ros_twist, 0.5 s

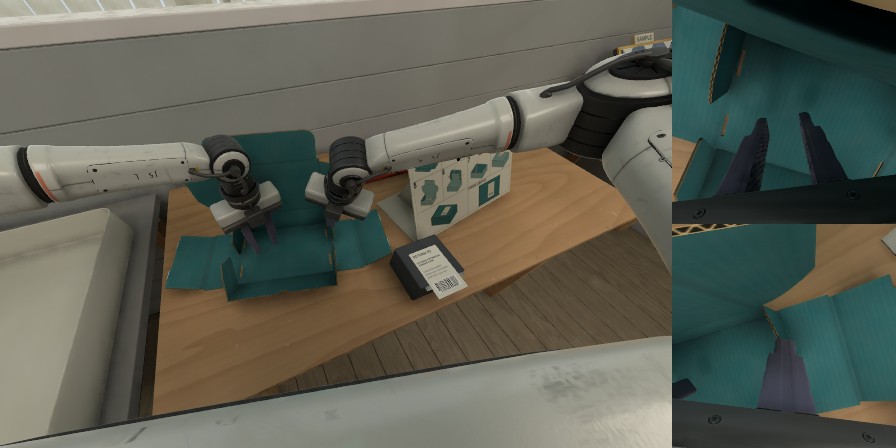R 508 -50 882, 33 8 -94, -38 -90 -21, 0. L 481 125 853, 0 0 -100, 47 -88 0, 36. Base. Head -8 52. Camera 143 -10 1339, 61 -9 -79, -14 -99 0

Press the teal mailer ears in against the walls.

right_twist: {linear: {x: 0.000, y: 0.000, z: 0.000}, angular: {x: 0.00, y: 0.00, z: 0.00}}
right_gripper: {position: 0.000}
left_twist: {linear: {x: -0.040, y: 0.031, z: 0.087}, angular: {x: 0.00, y: 0.00, z: 0.69}}
left_gripper: {position: 0.036}
cmd_vel: {linear: {x: 0.000, y: 0.000}, angular: {z: 0.000}}
head: {pan: 0.00, tilt: 0.00}
